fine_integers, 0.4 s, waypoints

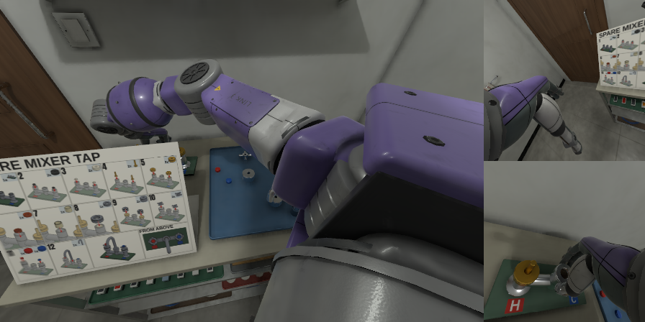R 640 -329 91, 0 0 -100, 13 -99 0, 36, tips 13 21 124, 24 71 126, 7 73 125, -10 40 61. L 401 291 319, 0 0 -100, -100 0 0, 96, tips 15 12 123, 21 -106 124, 4 -106 125, -13 -107 122. Base. Head -60 43. Camera 124 -71 483, 37 -64 -68, -86 -51 0
64029,-32850,9051,-31328,-1991,-11,3615,1343,2078,12429,2419,7128,12554,679,7260,12537,-994,4045,6070,40146,29097,31918,22222,-22205,39,9600,1507,1203,12307,2107,-10568,12423,401,-10621,12529,-1251,-10690,12154,0,0,0,-10385,7419

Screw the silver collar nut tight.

64031,-32828,9120,-31407,-1338,-15,4210,1491,1783,12432,2435,7495,12558,678,7541,12539,-996,4049,6209,40152,29091,31937,22211,-22204,49,9600,1507,1203,12308,2107,-10567,12423,401,-10620,12530,-1251,-10691,12154,4,1,0,-10367,7419
